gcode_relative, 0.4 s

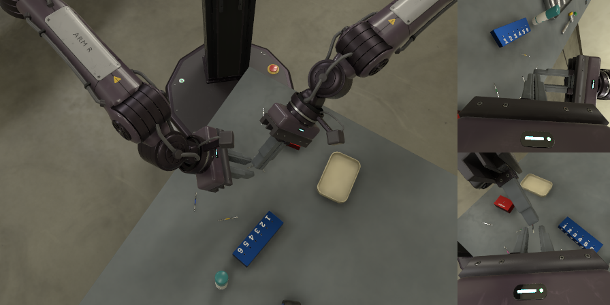R 581 -77 105, 1 71 -71, 100 0 1, 20. L 578 -48 119, 42 -64 -64, 0 -70 71, 1. Camera 884 -172 933, -38 7 -92, 15 99 2

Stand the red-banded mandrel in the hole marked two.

T1 G91 G1 X-0.4 Y-9.2 Z4.9
T2 G91 G1 X3.6 Y8.0 Z8.1 A1.4 B-1.0 C-2.4 S0.0
